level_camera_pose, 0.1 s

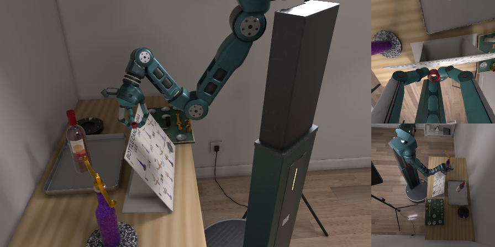R -202 589 966, 0 100 0, 61 0 79, 23, tips 0 -19 152, 18 10 152, -17 10 152. Base. Camera 901, -1 52 85, 100 2 0
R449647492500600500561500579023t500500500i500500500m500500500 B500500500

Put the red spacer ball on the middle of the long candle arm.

R446645475499600499547501588008t500509496i489493494m512495495
